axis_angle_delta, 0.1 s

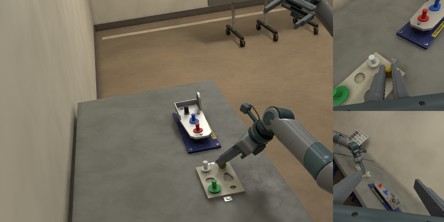R 364 -432 337, 65 76 -7, 72 -58 38, 128. L 655 88 38, 62 -38 -68, -52 -85 0, 14. Base. Camera 700 1313 817, 8 -90 -43, -99 -3 -12

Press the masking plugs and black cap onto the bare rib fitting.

right position: 0.0 0.0 0.0; rotation: -0.68 -0.74 0.01 0.1
left position: 0.0 0.0 1.1; rotation: -0.41 0.04 -0.91 0.1; gripper: 0.0
